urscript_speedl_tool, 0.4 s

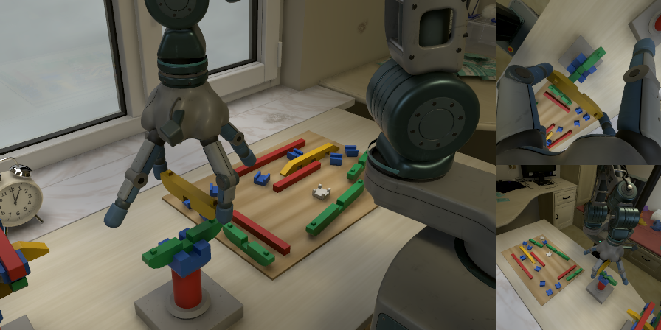R -77 357 540, 0 100 -1, -69 0 73, 122, tips 0 -70 157, 117 0 144, 0 71 157, -112 0 148. Base. Camera 568, 0 51 86, 100 -1 0

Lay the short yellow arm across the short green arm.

speedl(in_tool([0.062, -0.043, 0.057, 0.00, 0.00, 0.00]), a=5)
rq_move(84)
set_thumb([0.000, 0.000, 0.000])
set_index([0.000, 0.000, 0.000])
set_middle([0.000, 0.000, 0.000])
set_ring([0.000, 0.000, 0.000])
set_base([0.000, 0.000, 0.000])
